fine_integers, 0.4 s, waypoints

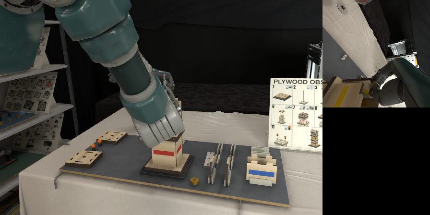R 601 -121 245, 3 -49 -87, 99 -7 8, 1, tips 15 38 124, 24 53 126, 7 55 125, -10 43 56, -22 42 50. Base. Camera -257 -406 498, 90 33 -29, 33 -94 -5
60104,-12118,24543,19962,18222,-4477,137,1476,3753,12446,2425,5281,12613,657,5498,12500,-1006,4350,5567,-2197,4192,5040,0,0,0

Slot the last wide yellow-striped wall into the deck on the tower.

59724,-12087,23939,19883,18312,-4458,0,1722,4960,12041,2221,4537,12336,599,4923,12220,-1018,4374,5556,-2125,4111,5107,12,-14,0
